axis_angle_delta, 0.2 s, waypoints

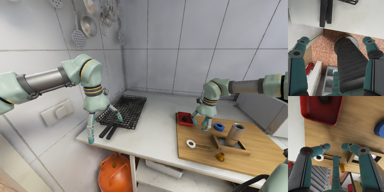R 354 -532 96, 1 0 -100, -82 -57 -1, 35, tips 0 -26 146, 22 13 146, -22 13 147. L 482 -16 203, 0 0 -100, 0 -100 0, 142, tips 0 82 147, 71 -41 147, -71 -41 147. Base. Camera 108 -43 500, 81 -39 -44, -43 -90 0

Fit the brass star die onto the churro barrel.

right position: -6.3 1.4 -0.1; rotation: -0.43 0.85 0.30 1.1; gripper: 3.5; thumb: 0.0 0.0 0.0; index: 0.0 0.0 0.0; middle: 0.1 0.0 -0.1
left position: 0.1 0.0 0.0; rotation: -0.48 -0.87 -0.04 0.1
base: 0.0 0.0 0.1
